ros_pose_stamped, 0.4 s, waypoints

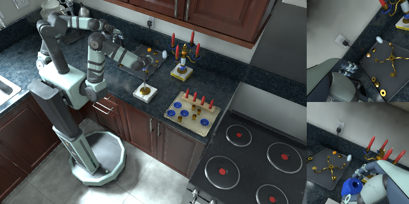R 405 -317 296, 11 46 -88, 99 -13 6, 37, tips 13 11 105, 20 58 105, 5 63 105, -9 36 47. L 489 -41 309, 0 0 -100, -100 0 0, 81, tips 13 10 103, 18 -89 104, 3 -89 105, -11 -90 102. Base. Camera -424 -937 1212, 52 35 -78, 54 -84 -1
right_pose: {position: {x: 0.4052, y: -0.3168, z: 0.2957}, orientation: {x: -0.724, y: -0.645, z: -0.201, w: 0.138}}
right_gripper: {position: 0.0374}
right_thumb: {thumb_x: 0.0128, thumb_y: 0.0108, thumb_z: 0.1045}
right_index: {index_x: 0.0200, index_y: 0.0584, index_z: 0.1050}
right_middle: {middle_x: 0.0052, middle_y: 0.0632, middle_z: 0.1051}
right_ring: {ring_x: -0.0087, ring_y: 0.0358, ring_z: 0.0468}
left_pose: {position: {x: 0.4886, y: -0.0407, z: 0.3087}, orientation: {x: 0.707, y: -0.707, z: -0.001, w: 0.000}}
left_gripper: {position: 0.0806}
left_thumb: {thumb_x: 0.0126, thumb_y: 0.0103, thumb_z: 0.1033}
left_index: {index_x: 0.0177, index_y: -0.0890, index_z: 0.1043}
left_middle: {middle_x: 0.0034, middle_y: -0.0895, middle_z: 0.1053}
left_ring: {ring_x: -0.0106, ring_y: -0.0901, ring_z: 0.1021}
base: {forward: 0.0000, left: 0.0000, turn_left: 0.000}

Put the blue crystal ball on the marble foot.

right_pose: {position: {x: 0.4056, y: -0.3110, z: 0.2880}, orientation: {x: -0.724, y: -0.645, z: -0.201, w: 0.139}}
right_gripper: {position: 0.0224}
right_thumb: {thumb_x: 0.0140, thumb_y: 0.0315, thumb_z: 0.1013}
right_index: {index_x: 0.0189, index_y: 0.0512, index_z: 0.1031}
right_middle: {middle_x: 0.0051, middle_y: 0.0503, middle_z: 0.1006}
right_ring: {ring_x: -0.0087, ring_y: 0.0354, ring_z: 0.0476}
left_pose: {position: {x: 0.4886, y: -0.0418, z: 0.3087}, orientation: {x: 0.707, y: -0.707, z: -0.001, w: 0.000}}
base: {forward: -0.0001, left: 0.0002, turn_left: 0.000}
